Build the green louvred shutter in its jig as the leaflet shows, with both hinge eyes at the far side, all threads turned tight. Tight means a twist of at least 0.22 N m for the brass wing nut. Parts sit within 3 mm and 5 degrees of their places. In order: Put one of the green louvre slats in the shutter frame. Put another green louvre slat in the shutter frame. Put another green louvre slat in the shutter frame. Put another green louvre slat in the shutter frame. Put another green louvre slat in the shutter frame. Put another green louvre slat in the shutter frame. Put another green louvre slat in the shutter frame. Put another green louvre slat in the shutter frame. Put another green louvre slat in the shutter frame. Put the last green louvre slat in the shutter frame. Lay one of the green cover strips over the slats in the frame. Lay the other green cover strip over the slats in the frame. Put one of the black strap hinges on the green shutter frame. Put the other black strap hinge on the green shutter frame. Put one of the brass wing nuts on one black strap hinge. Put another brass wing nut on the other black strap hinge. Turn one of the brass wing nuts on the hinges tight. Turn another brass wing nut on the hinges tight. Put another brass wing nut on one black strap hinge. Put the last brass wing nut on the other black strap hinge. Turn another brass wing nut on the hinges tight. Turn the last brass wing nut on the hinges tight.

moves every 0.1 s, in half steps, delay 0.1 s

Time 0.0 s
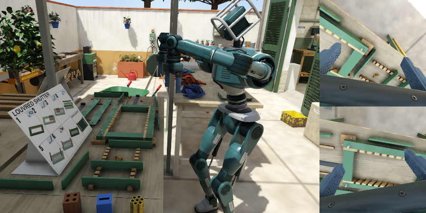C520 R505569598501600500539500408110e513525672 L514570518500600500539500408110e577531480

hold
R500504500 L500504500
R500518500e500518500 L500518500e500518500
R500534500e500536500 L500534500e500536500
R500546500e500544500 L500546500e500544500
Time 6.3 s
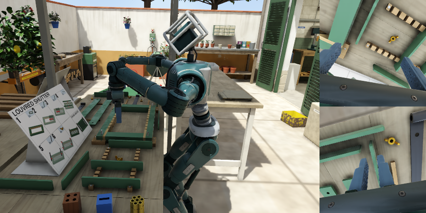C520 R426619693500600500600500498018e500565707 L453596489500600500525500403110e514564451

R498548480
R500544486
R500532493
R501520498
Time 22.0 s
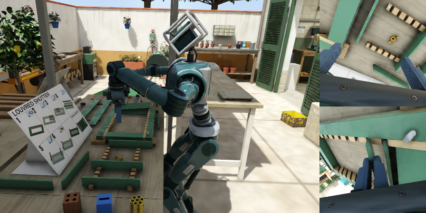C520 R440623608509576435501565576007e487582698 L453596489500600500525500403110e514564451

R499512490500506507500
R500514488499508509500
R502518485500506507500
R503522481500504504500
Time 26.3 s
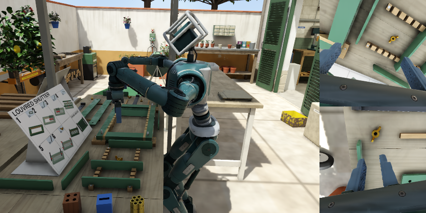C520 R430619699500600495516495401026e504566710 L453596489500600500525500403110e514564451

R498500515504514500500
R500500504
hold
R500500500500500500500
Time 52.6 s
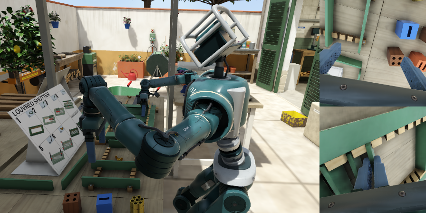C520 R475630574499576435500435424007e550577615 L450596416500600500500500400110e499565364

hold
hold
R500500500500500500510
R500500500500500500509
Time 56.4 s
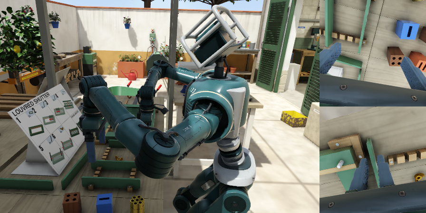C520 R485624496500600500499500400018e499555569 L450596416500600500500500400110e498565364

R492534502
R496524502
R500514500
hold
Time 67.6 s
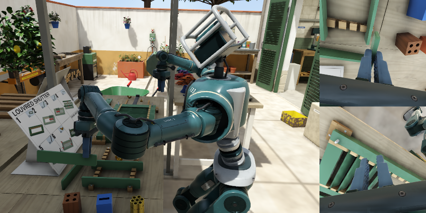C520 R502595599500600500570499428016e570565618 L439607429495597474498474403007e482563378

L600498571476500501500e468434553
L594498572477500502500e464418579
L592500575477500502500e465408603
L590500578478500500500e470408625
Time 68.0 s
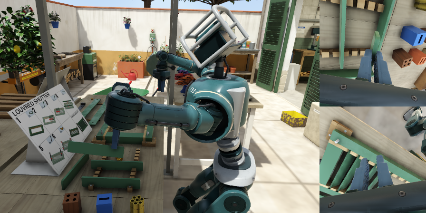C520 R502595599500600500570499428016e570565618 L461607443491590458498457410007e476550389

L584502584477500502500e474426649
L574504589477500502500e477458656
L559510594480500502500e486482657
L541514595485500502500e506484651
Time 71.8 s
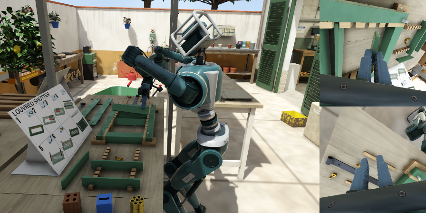C520 R495595681500600499570499428016e563565700 L476610560488576436499436423007e465533530

B505486500
B504489500
B502493500
hold
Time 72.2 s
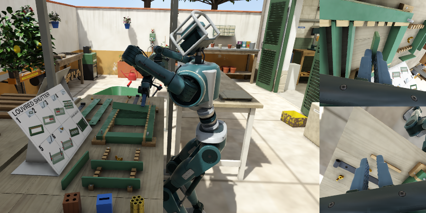C520 R495595687500600499570499428016e563565707 L475610566488576436499436423007e465533536

hold
L501508498
L500518500
L500530500497500501500
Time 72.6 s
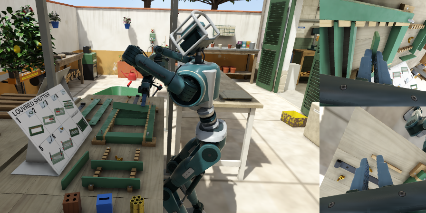C520 R495595688500600500570499428016e563565707 L476611567488576436499436423007e465534537

L498540499
L497542493
L499536487
L502528482
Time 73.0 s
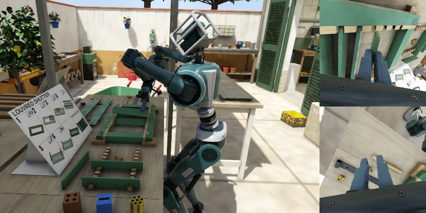C520 R495595688500600499570499428016e563565708 L475619566488575435499435424007e463539540

L504522483
L504518486499498497500
L503514488499494494500
L500512488498492492500
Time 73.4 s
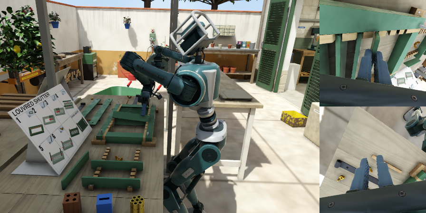C520 R495595688500600499570499428016e563565708 L476624563489576435500435424007e461541538

L500514488499492490500
L499520483501494491500
L500524478e494510487
L500522478499498497500
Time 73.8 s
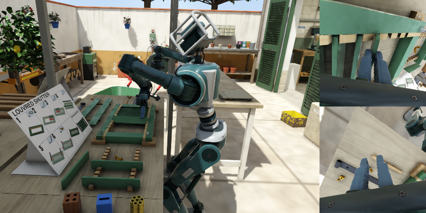C520 R495595688500600499570499428016e563565708 L475628560497576435499435424007e459545535

L498516485
L499510490
hold
hold
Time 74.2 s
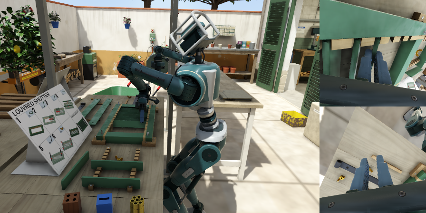C520 R495595688500600499570499428016e563565708 L475632557498576435499435424007e458546533

hold
L501500498500500500510
L500500500500500500509
hold
L500500500
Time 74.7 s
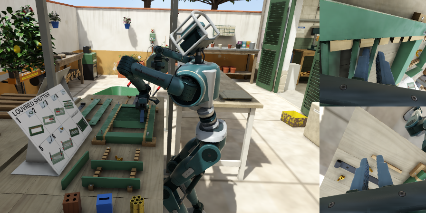C520 R495595688500600500570499428016e563565708 L475632556498576435499435424016e458546533

L500498500
L499498502
L498494506
L501488510
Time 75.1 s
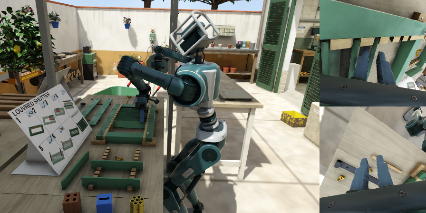C520 R495595688500600500570499428016e563565708 L475631557498576435499435424016e458546533

L500480514
L496470517501498503500
L488466504504492505500
L478466479510486511500
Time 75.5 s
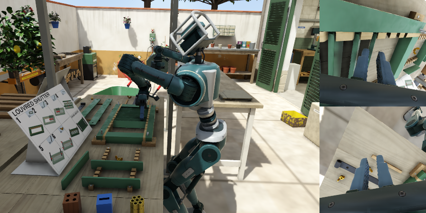C520 R495595688500600499570499428016e563565708 L474626560498576435501435424016e459544534

L465472447513478517500
L453482418518470521500e515466384
L445490404521466523510
L446492399523462524500e530508344
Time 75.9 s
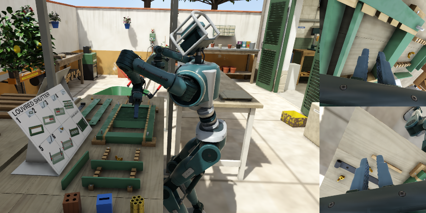C520 R495595688500600499570499428016e563565708 L465621546499583445524446419017e461537516

L446496399521462523500e538536339
L444498398520462520500e552554348
L442498397520460517500e564568358
L443498395520458517500e573570378
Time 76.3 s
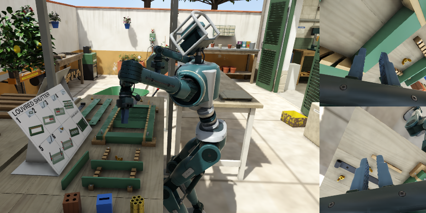C520 R495595688500600499570499428016e563565708 L452620524499592460555467424026e470543481

L443500395519458515500e574554405
L443500400519458515500e569550428
L441500399520458513500e561554444
L442500397520458510500
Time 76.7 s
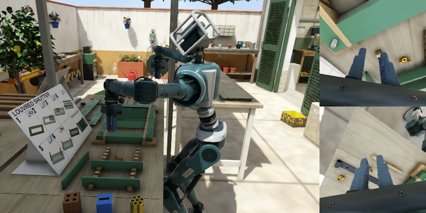C520 R495595688500600499570499428016e563565708 L439620501500597475580485442026e486556459

L442500397521458508500
L442498397520456506500
L447498405518458505500
L454500416517464504500
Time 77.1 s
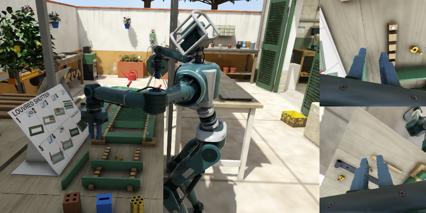C520 R495595688500600499570499428016e563564708 L427619479501600492596497471026e495563452

L465500440512474503500
L477498466506486502500
L488498485502494501500
hold
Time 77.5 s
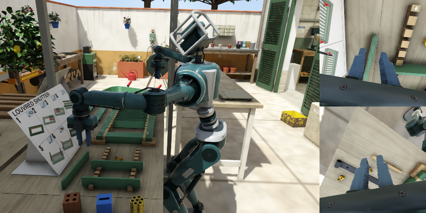C520 R495595688500600499570499428016e563564708 L420619467500600500599500487026e494564452

hold
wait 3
L499500502
hold
hold
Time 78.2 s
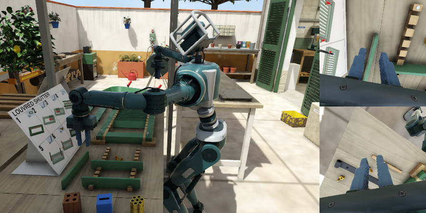C520 R495595688500600500570499428016e563564708 L420619467500600500599500488026e494564452

hold
L502508497500500500492
L503518492
L502530485
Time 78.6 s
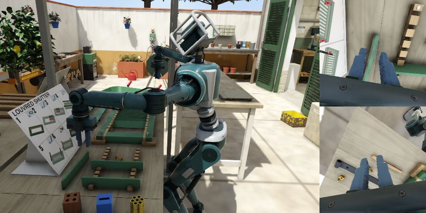C520 R495595688500600499570499428016e563564708 L420621467500600500599500487021e494564452

L504540483
L503540488
L500534493
L499524497
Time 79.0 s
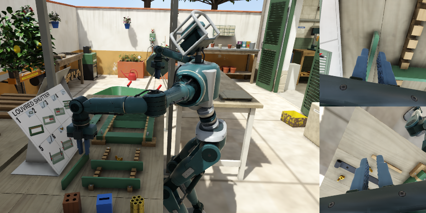C520 R495595688500600500570499428016e563564708 L420629464500600500599500488018e495566451

L500512500
L500504500
hold
hold
L500500500500500500482
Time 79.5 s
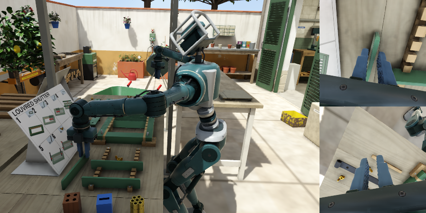C520 R495595688500600500570499428016e563564708 L420631464500600500599500487018e494566452

hold
hold
hold
hold
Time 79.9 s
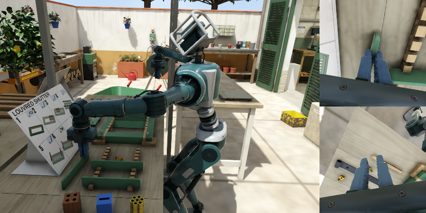C520 R495595688500600500570499428016e563564708 L420631464500600500599500487007e494566452

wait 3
L500492500
L502480501
L506464509497504501500
L512452522496510500500
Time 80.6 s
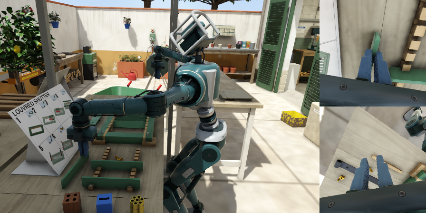C520 R495595688500600500570499428016e563564708 L420629464500600500599500487007e495566451

L523446546491520499500
L538450567486530500500
L548462585481538500500
L553474595479542496500
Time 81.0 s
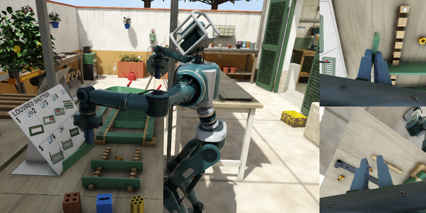C520 R495595688500600500570499428016e563564708 L426618473498600493596500473007e497566450

L555482599478544493500
L557488600478544493500e465474521
L558490603478546493500e450464534
L558492603478544491500e436458549
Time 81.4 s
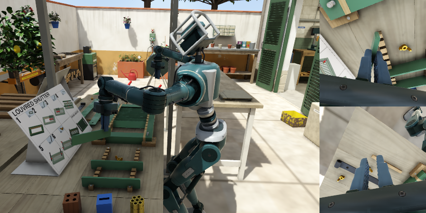C520 R495595688501600500570499428016e563565708 L437614492497598479585492447007e493562453

L558496603478542486500e426454564
L558498603476542485500e418450585
L558500603475542484500
L558502603476542482500e417456623
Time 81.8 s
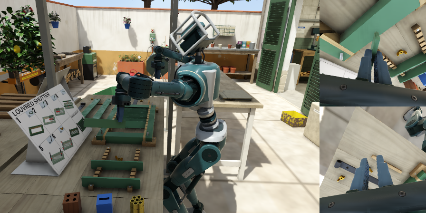C520 R495595688501600500570499428016e563565708 L449612514493593463562475426007e478552467

L558506603477540481500e430448643
L558508603478540479500e445454657
L556514602476538478500e461464670
L553520595476534478500e474488664
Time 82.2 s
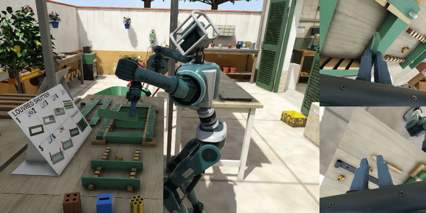C520 R495595688500600500570499428016e563565708 L464613539490584447528451417007e462542497

L544524580481526481500e485514632
L534526562486520484500e497512602
L520520536494512491500e507496564
L508510514498504496500e508490529
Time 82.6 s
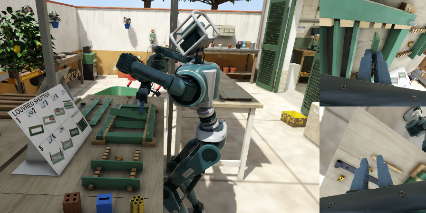C520 R495595688501600500570499428016e563565708 L474618557489576436502436423007e459541527

L502504504e504492509
hold
hold
hold
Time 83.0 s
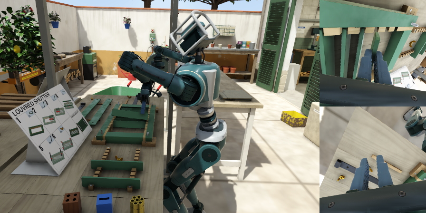C520 R495595688500600500570499428016e563565708 L475619558489576436500435424007e460540531

L499502497
L499506494
L500514488499502502500
L501520484
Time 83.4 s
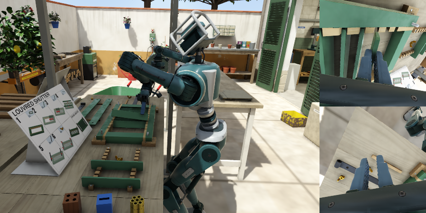C520 R495595688500600500570499428016e563565708 L475620558489576436500435424007e460540531

L502520482500500500500
L504518483501498498500
L504516486500496496500
L500514488500494493500
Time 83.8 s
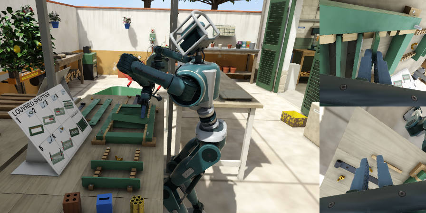C520 R495595688500600499570499428016e563565708 L476624554489576436500435424007e459543529

L500514488499492490500
L499516487499492490500
L499520483500494493500
L500524478
